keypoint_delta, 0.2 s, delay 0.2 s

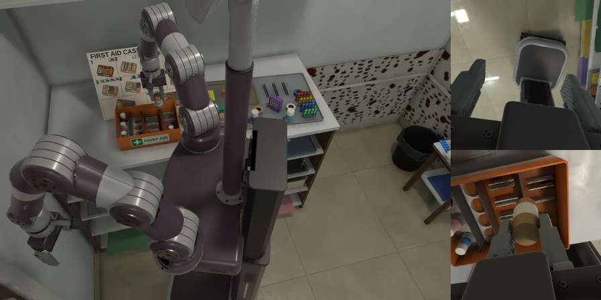R -265 995 1037, 2 100 0, 98 -1 22, 32. L -459 955 373, 0 100 0, 11 0 99, 94. Base. Camera 1168, 2 80 61, 100 -2 0

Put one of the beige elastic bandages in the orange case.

R404509499507500503487501499 L500500500500500500500500500 B500500500
